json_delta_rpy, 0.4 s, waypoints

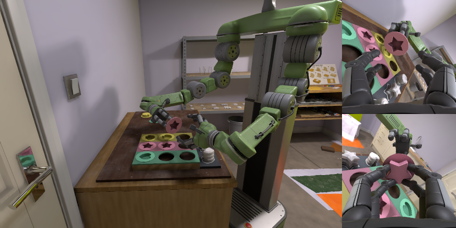R 586 -54 158, 2 99 -16, 74 9 66, 32, tips 18 -24 147, 18 24 147, -18 13 144, -18 -14 144. L 564 37 164, -4 -99 -13, -63 -8 77, 83, tips 19 49 147, 18 -50 147, -18 -50 147, -18 49 147. Base. Camera 965 554 456, -50 -80 -33, -84 54 -3

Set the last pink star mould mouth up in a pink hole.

{"right": {"position": {"x": -8.0, "y": 34.7, "z": 8.6}, "rotation": {"roll": 8.8, "pitch": 1.9, "yaw": 1.0}, "grip": 0.14, "thumb": {"thumb_x": 0.0, "thumb_y": 11.3, "thumb_z": -3.1}, "index": {"index_x": 0.0, "index_y": -15.3, "index_z": -4.7}, "middle": {"middle_x": 0.0, "middle_y": -3.3, "middle_z": -1.4}, "ring": {"ring_x": 0.0, "ring_y": 4.0, "ring_z": -1.5}}, "left": {"position": {"x": 10.1, "y": -5.3, "z": 7.3}, "rotation": {"roll": -7.4, "pitch": -1.0, "yaw": 2.1}, "thumb": {"thumb_x": 0.0, "thumb_y": 0.1, "thumb_z": 0.0}, "index": {"index_x": 0.0, "index_y": -0.3, "index_z": 0.0}, "middle": {"middle_x": 0.0, "middle_y": -0.3, "middle_z": 0.0}, "ring": {"ring_x": 0.0, "ring_y": 0.3, "ring_z": 0.0}}, "base": {"forward": 0.1, "left": 0.1, "turn_left": 0.0}}
